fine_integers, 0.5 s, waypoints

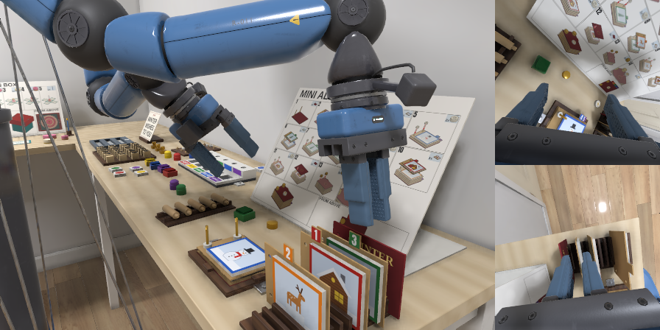R 701 -253 148, 14 -16 -98, -76 -65 0, 19. L 485 -22 149, 61 22 -76, 77 -36 52, 88. Base. Camera 632 -674 317, -18 95 -26, 98 18 -2
70114,-25326,14821,27654,-12690,2913,1865,48492,-2197,14903,22265,16481,9784,8751,0,0,0

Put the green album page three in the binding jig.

70107,-25333,14805,27705,-12736,2922,1865,50080,2645,18109,24156,9210,14012,8751,-13,-3,0
